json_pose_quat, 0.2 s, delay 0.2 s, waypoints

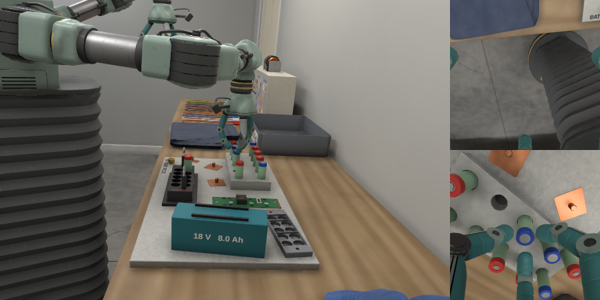R 535 -279 100, -1 0 -100, 25 97 0, 29, tips 0 -23 146, 20 11 146, -19 11 146. L 440 103 330, 0 0 -100, 0 -100 0, 142, tips 0 82 147, 71 -41 147, -71 -41 147. Base. Camera 60 -1074 379, 46 83 -30, 88 -47 6
{"right": {"position": [0.535, -0.279, 0.100], "rotation": [0.003, -0.127, -0.992, 0.000], "gripper": 0.029, "thumb": [0.000, -0.023, 0.146], "index": [0.020, 0.011, 0.146], "middle": [-0.019, 0.011, 0.146]}, "left": {"position": [0.440, 0.103, 0.330], "rotation": [0.000, 1.000, 0.001, -0.001], "gripper": 0.142, "thumb": [0.000, 0.082, 0.147], "index": [0.071, -0.041, 0.147], "middle": [-0.071, -0.041, 0.147]}, "base": [0.000, 0.000, 0.000]}

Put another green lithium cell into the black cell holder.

{"right": {"position": [0.535, -0.279, 0.086], "rotation": [0.000, -0.123, -0.992, 0.000], "thumb": [0.000, -0.022, 0.146], "index": [0.019, 0.011, 0.146]}, "left": {"rotation": [0.000, 1.000, 0.000, -0.001]}}
